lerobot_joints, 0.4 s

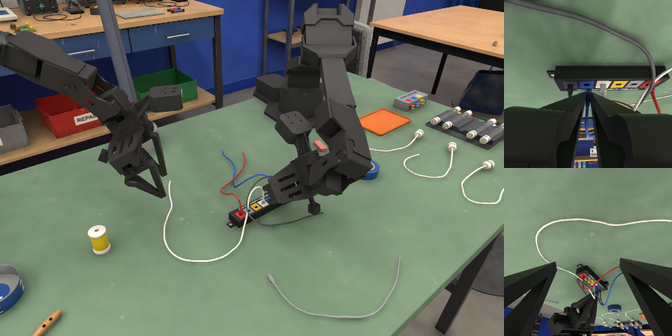R joints 59 13 102 2 38 -9, 306 -46 897, 22 40 -89, -92 39 -5, 66. L joints 33 50 58 31 107 -143, 377 142 842, -72 -13 -68, 10 -99 8, 5. Camera 816 -196 1268, -69 46 -56, 54 84 1
{"right_j1.pos": 59.5, "right_j2.pos": 13.2, "right_j3.pos": 102.2, "right_j4.pos": 1.7, "right_j5.pos": 37.5, "right_j6.pos": -9.4, "right_grip.pos": 100, "left_j1.pos": 33.1, "left_j2.pos": 50.0, "left_j3.pos": 58.2, "left_j4.pos": 31.4, "left_j5.pos": 106.9, "left_j6.pos": -143.3, "left_grip.pos": 8}

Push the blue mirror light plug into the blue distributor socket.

{"right_j1.pos": 59.5, "right_j2.pos": 13.2, "right_j3.pos": 102.2, "right_j4.pos": 1.7, "right_j5.pos": 37.5, "right_j6.pos": -9.4, "right_grip.pos": 100, "left_j1.pos": 33.2, "left_j2.pos": 51.0, "left_j3.pos": 57.5, "left_j4.pos": 31.2, "left_j5.pos": 107.6, "left_j6.pos": -142.8, "left_grip.pos": 0}
